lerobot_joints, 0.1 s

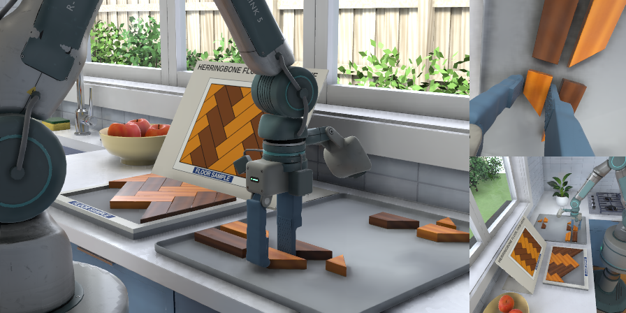R joints -2 21 128 0 30 80, 439 17 19, 0 0 -100, 98 22 0, 44. Torso joints 196. Base. Camera -115 -853 379, 47 86 -20, 88 -48 -1
{"j1.pos": -2.4, "j2.pos": 21.3, "j3.pos": 128.5, "j4.pos": -0.3, "j5.pos": 30.0, "j6.pos": 80.0, "grip.pos": 48, "t1.pos": 196.2, "forward.pos": 0.0, "left.pos": 0.0, "turn_left.pos": 0.0}

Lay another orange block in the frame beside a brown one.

{"j1.pos": -2.5, "j2.pos": 21.4, "j3.pos": 128.4, "j4.pos": -0.3, "j5.pos": 30.1, "j6.pos": 80.1, "grip.pos": 38, "t1.pos": 196.2, "forward.pos": 0.0, "left.pos": -0.2, "turn_left.pos": 0.0}
